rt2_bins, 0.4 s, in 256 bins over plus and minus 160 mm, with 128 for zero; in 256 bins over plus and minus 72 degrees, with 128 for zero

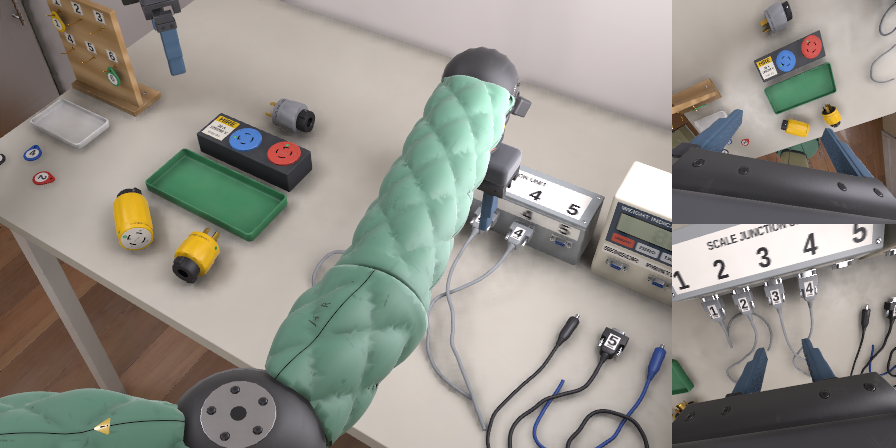R 973 -44 925, 1 1 -100, 58 -81 0, 49. L 668 296 1068, 0 0 -100, 0 -100 0, 110. Camera 608 -633 1659, 20 64 -74, 94 -35 -5

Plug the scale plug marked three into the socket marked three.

0 127 127 129 128 128 128 141 128 128 128 128 128 128 0
